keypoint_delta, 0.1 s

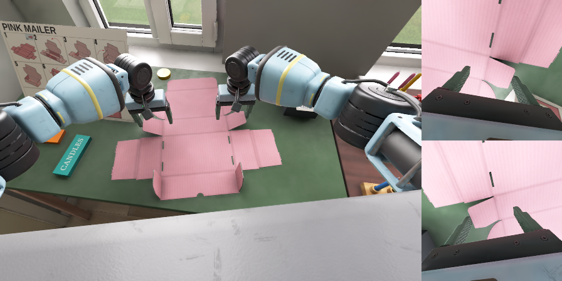R 76 551 453, -4 100 0, -100 -4 -9, 92. L -188 550 425, 4 100 1, -99 4 -10, 92. Base. Head -6 58. Camera 605, 0 85 53, 100 0 0

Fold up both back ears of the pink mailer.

R485482498474502497509496500 L515482501524501502492496497
